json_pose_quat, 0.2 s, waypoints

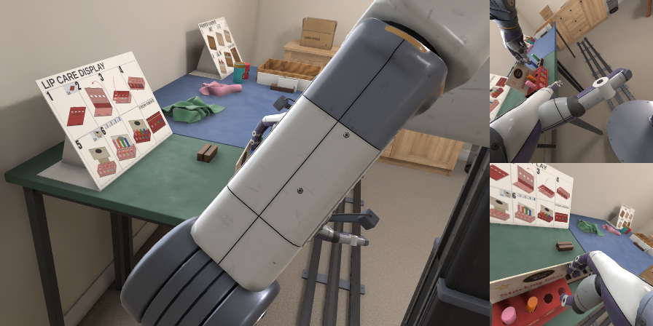R 366 -268 912, 22 13 -97, 78 -62 9, 41, tips 15 19 124, 24 74 126, 6 74 125, -10 41 63, -22 39 57. L 179 8 835, -4 -2 -100, -29 96 -1, 96, tips 123 -21 42, 27 -144 97, 4 -153 102, -18 -145 97, -39 -123 85. Base. Camera 113 626 1350, 28 -84 -46, -93 -36 10
{"right": {"position": [0.366, -0.268, 0.912], "rotation": [0.011, -0.891, -0.435, -0.131], "gripper": 0.041, "thumb": [0.015, 0.019, 0.124], "index": [0.024, 0.074, 0.126], "middle": [0.006, 0.074, 0.125], "ring": [-0.010, 0.041, 0.063], "little": [-0.022, 0.039, 0.057]}, "left": {"position": [0.179, 0.008, 0.835], "rotation": [0.020, 0.144, -0.989, 0.006], "gripper": 0.096, "thumb": [0.123, -0.021, 0.042], "index": [0.027, -0.144, 0.097], "middle": [0.004, -0.153, 0.102], "ring": [-0.018, -0.145, 0.097], "little": [-0.039, -0.123, 0.085]}, "base": [0.000, 0.000, 0.000]}

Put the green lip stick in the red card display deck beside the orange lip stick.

{"right": {"position": [0.394, -0.370, 0.912], "rotation": [0.025, -0.865, -0.483, -0.133], "thumb": [0.015, 0.018, 0.124], "index": [0.024, 0.075, 0.126], "middle": [0.006, 0.075, 0.125], "ring": [-0.010, 0.040, 0.065], "little": [-0.021, 0.039, 0.059]}, "left": {"thumb": [0.123, -0.021, 0.043], "middle": [0.004, -0.153, 0.101], "ring": [-0.019, -0.146, 0.097]}, "base": [0.000, 0.000, -0.001]}
